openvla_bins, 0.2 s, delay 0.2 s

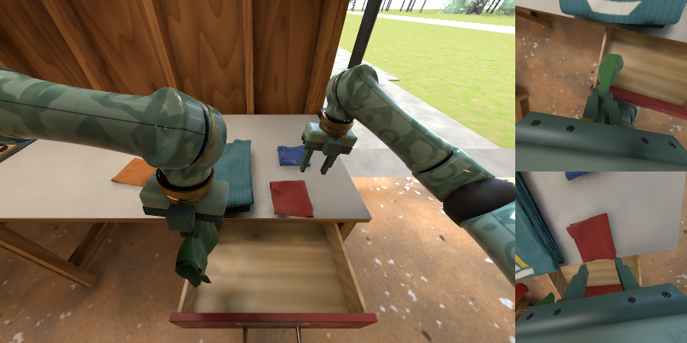R 153 -9 497, -15 72 68, 99 11 9, 49. L -123 108 336, -21 71 67, 98 15 14, 12. Base. Head 0 43. Camera 1307, 0 -73 -68

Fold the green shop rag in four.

128 128 128 128 128 128 113 128 128 128 128 128 128 16 129 127 128 128 128
